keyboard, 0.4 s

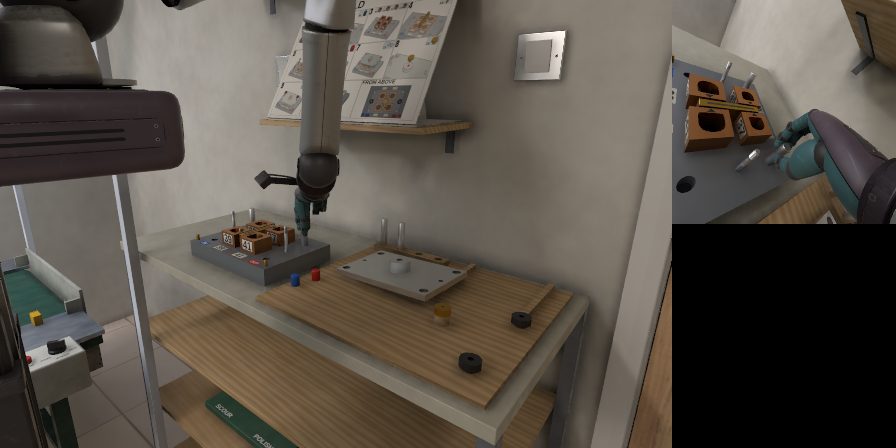R -76 295 944, -6 96 27, -14 -28 95, 7, tips 15 35 124, 24 57 125, 6 57 125, -10 43 56, -22 42 51. Base. Camera 380, 0 29 96, 100 1 0

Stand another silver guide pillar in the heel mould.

> f1 z7 thumb -1 -24 7 index 2 13 3 middle 0 13 4
